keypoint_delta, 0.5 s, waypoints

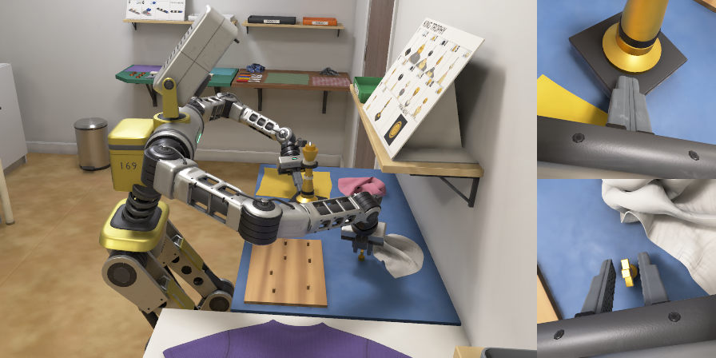R 278 718 1153, 15 87 48, 95 0 -30, 26. L 126 700 1498, 24 63 -74, -95 1 -31, 0. Base. Camera 751, 1 41 91, 100 -2 0

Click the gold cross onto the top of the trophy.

R501505500500500499500500499 L500506499492504501501504504 B500500500
